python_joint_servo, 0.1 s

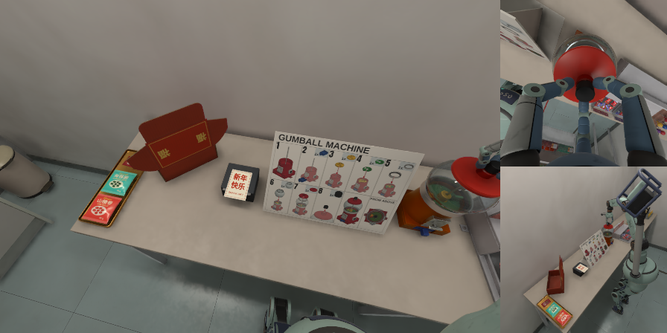R joints 34 26 78 6 70 57, 461 -298 303, 1 1 -100, -3 -100 -1, 34, tips 0 -25 146, 22 12 146, -21 13 147. Torso joints 278. Base. Camera 42 226 736, 55 12 -83, 22 -98 0
arm.servo_j([0.589, 0.452, 1.361, 0.096, 1.217, 0.987])
arm.gripper.move(0.034)
arm.move_thumb(0.000, -0.025, 0.146)
arm.move_index(0.022, 0.012, 0.146)
arm.move_middle(-0.021, 0.013, 0.147)
torso.move(0.278)
base.move(0.000, 0.000, 0.000)

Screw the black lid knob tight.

arm.servo_j([0.586, 0.451, 1.362, 0.090, 1.216, 0.530])
arm.move_thumb(0.000, -0.026, 0.147)
